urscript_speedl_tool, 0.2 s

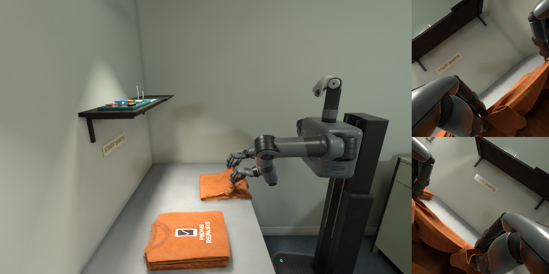R 164 608 1242, -55 82 -14, -80 -57 -19, 1, tips 16 36 124, 24 53 125, 6 54 127, -13 48 121. L 164 610 1054, -54 83 10, 82 55 -16, 0, tips 16 -39 124, 24 -53 125, 6 -52 126, -13 -48 121. Base. Camera 722, -1 29 96, 100 2 0

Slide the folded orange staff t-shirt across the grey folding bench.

speedl(in_tool([0.008, -0.061, 0.020, 0.06, -0.01, -0.01]), a=5) # right
rq_move(255) # right
set_thumb([0.000, 0.000, 0.000]) # right
set_index([0.000, 0.000, 0.000]) # right
set_middle([0.000, 0.000, 0.000]) # right
set_ring([0.000, 0.000, 0.000]) # right
speedl(in_tool([0.010, 0.063, 0.024, -0.04, -0.01, 0.01]), a=5) # left
rq_move(255) # left
set_thumb([0.000, 0.000, 0.000]) # left
set_index([0.000, 0.000, 0.000]) # left
set_middle([0.000, 0.000, 0.000]) # left
set_ring([0.000, 0.000, 0.000]) # left
set_base([0.000, 0.000, 0.00])
